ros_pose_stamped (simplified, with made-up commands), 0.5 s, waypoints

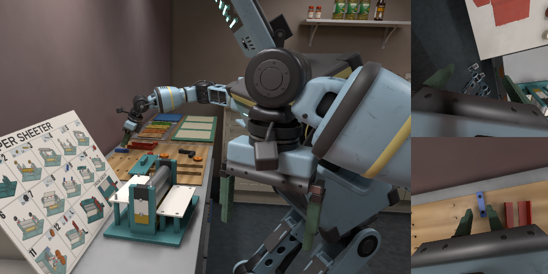R 552 -608 56, 38 -11 -92, -28 -96 0, 32. L 329 418 240, 0 0 -100, 70 -71 0, 110. Base. Camera 506 747 471, -24 -93 -27, -97 24 3
right_pose: {position: {x: 0.5518, y: -0.6076, z: 0.0562}, orientation: {x: 0.970, y: -0.137, z: 0.198, w: 0.027}}
right_gripper: {position: 0.0324}
left_pose: {position: {x: 0.3288, y: 0.4180, z: 0.2398}, orientation: {x: -0.925, y: -0.381, z: 0.001, w: 0.002}}
left_gripper: {position: 0.1100}
base: {forward: 0.0000, left: 0.0000, turn_left: 0.000}

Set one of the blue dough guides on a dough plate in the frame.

right_pose: {position: {x: 0.5541, y: -0.6146, z: 0.0530}, orientation: {x: 0.968, y: -0.145, z: 0.202, w: 0.028}}
left_pose: {position: {x: 0.3289, y: 0.4183, z: 0.2395}, orientation: {x: -0.925, y: -0.381, z: 0.001, w: 0.002}}
base: {forward: 0.0001, left: 0.0001, turn_left: 0.000}
